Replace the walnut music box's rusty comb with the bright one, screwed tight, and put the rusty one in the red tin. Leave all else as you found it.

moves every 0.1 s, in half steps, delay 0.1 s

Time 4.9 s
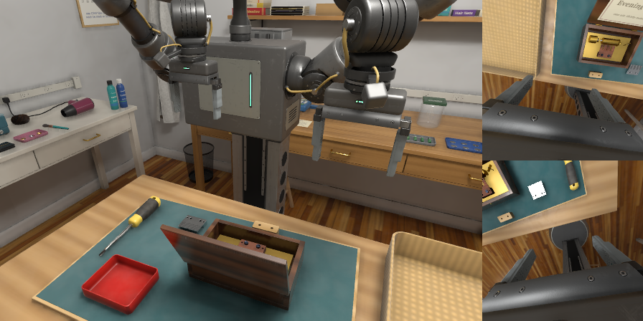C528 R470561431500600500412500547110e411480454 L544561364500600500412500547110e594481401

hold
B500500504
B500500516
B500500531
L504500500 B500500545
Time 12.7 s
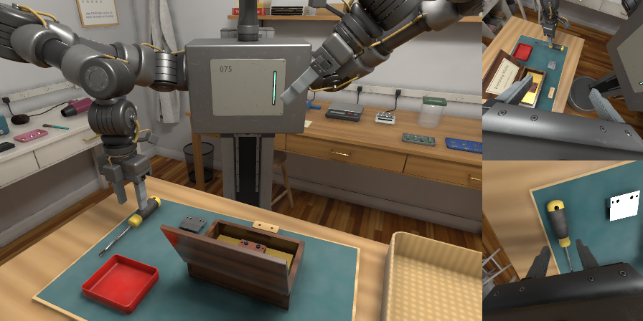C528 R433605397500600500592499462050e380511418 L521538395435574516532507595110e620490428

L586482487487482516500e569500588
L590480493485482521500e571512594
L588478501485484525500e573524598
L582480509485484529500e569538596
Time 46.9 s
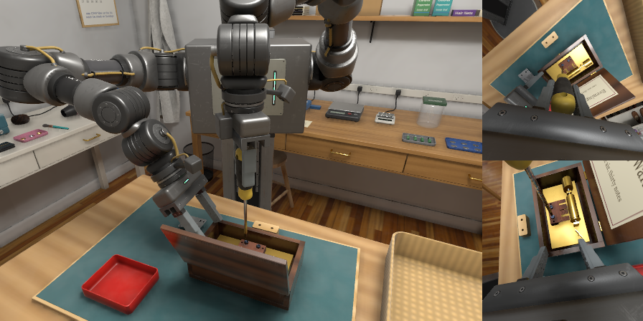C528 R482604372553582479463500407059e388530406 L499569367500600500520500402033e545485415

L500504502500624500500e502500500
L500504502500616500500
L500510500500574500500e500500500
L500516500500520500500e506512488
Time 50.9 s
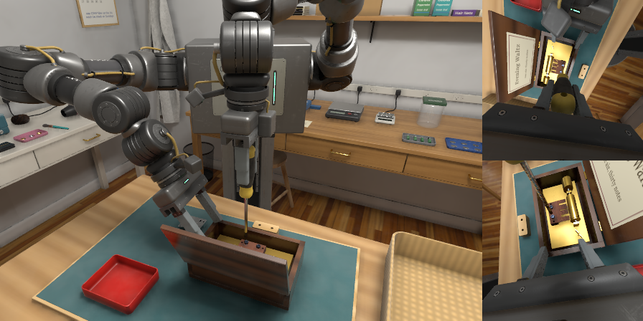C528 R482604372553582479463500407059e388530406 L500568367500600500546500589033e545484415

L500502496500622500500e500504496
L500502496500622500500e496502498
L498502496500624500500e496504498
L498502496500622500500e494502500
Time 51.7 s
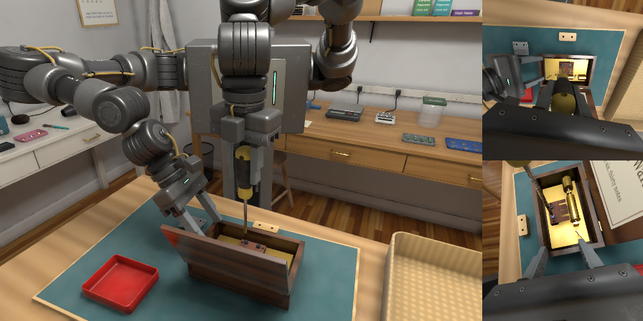C528 R482604372553582479463500407059e388530406 L499569367500600500577500436033e545485415

L500502500502622500500e498500498
L498502502502624500500e500502498
L498502502500624500500e500500500
L500502502500624500500e500498502
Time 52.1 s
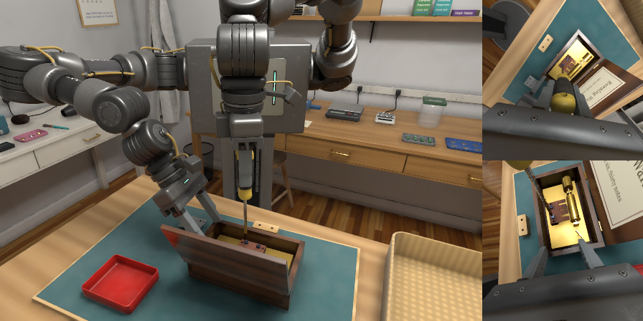C528 R482604372553582479463500407059e388530406 L498569367500600500498500400033e544485415

L502502502500622500500e500496502
L500508502500596500500
L500514500500550500500
L500516498500490500500
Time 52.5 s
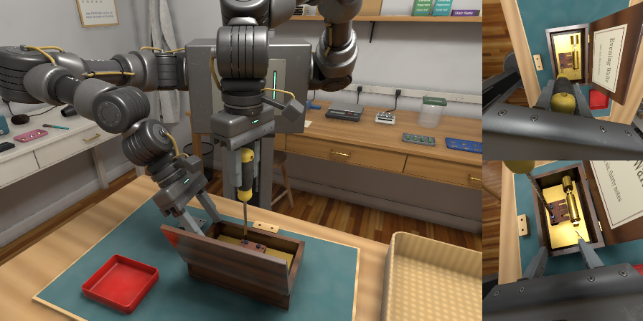C528 R482604372553582479463500407059e388530406 L498570368500600500430500429033e544485416

L500510496500432500500
L500504496500396500500
L500504494500384502500
L502504494500382502500
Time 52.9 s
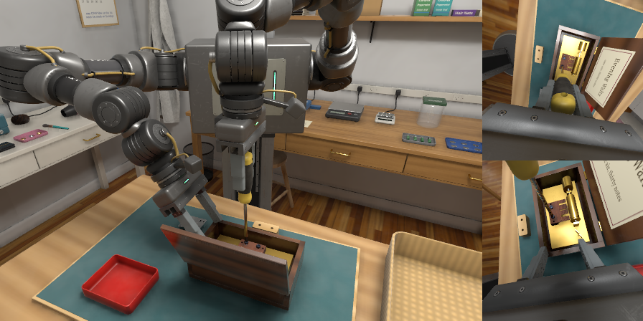C528 R482604372553582479463500407059e388530406 L498572368501600500473500404033e544487413

L502504496500382502500
L502504496500380502500
L502504496500380502500e511520484
L502504498500382502500e508512490
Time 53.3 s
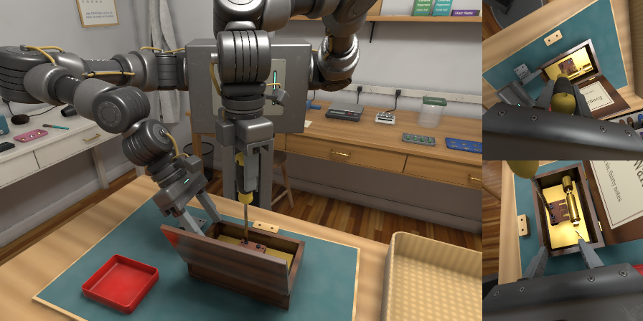C528 R482604372553582479463500407059e388530406 L499572367500600500545500411033e546492409

L502504498500382500500e506506496
L502504498500382500500e506502498
L502504500500382502500e508502496
L502504500500382502500e510502498
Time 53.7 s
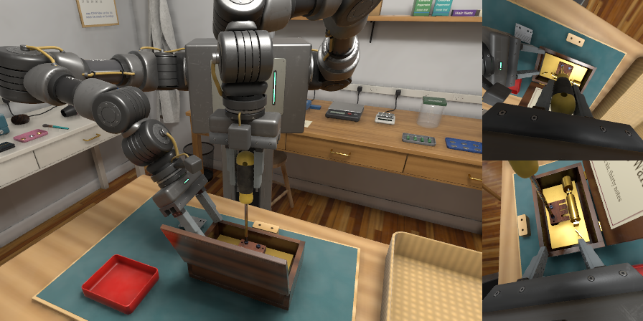C528 R482604372553582479463500407059e388530406 L499571367501600500597499475033e547493408

L502504500500382502500e508502498
L502504500500380502500e506500498
L500504502500380502500e506498500
L500504502500382502500e506500498
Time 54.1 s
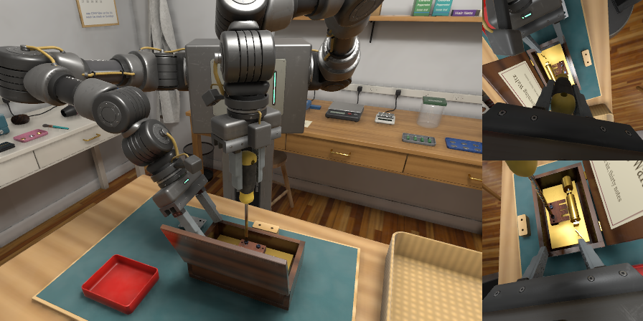C528 R482604372553582479463500407059e388531406 L500571367500600500577500564033e548493408

L500504502500382502500e506502496
L498504500500382502500e504502496
L498504502500382500500e502500500
L498504502500384500500e502502498
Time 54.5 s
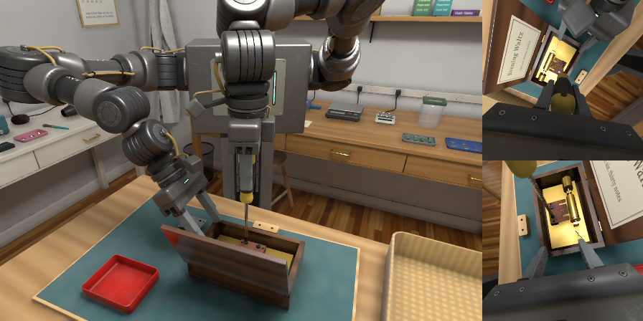C528 R482604372553582479463500407059e388530406 L500571368500600500502500600033e549493408

L498504500500382502500e504504496
L498504500500380502500e502502498
L496504500500382502500e500502498
L496504498500408500500e498500500
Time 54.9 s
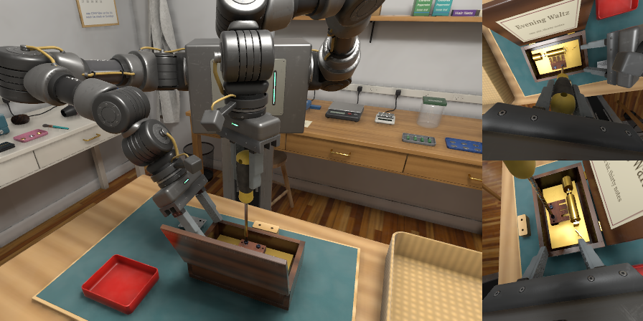C528 R482604372553582479463500407059e388530406 L500571368500600500434500575033e549493408

L498504498500452500500
hold
hold
hold
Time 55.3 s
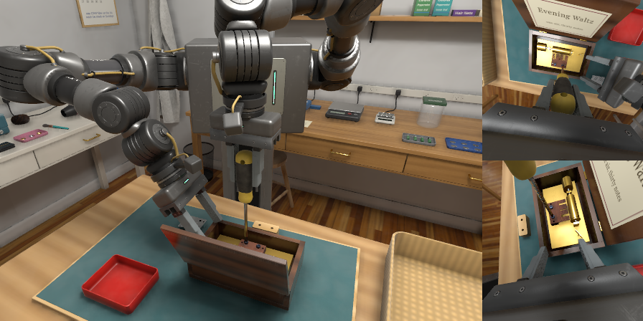C528 R482604372553582479463500407059e388530406 L499571368501600500409500542033e548493408

L500504498500506500500
L500502498500514500500
L500500498
L500494498
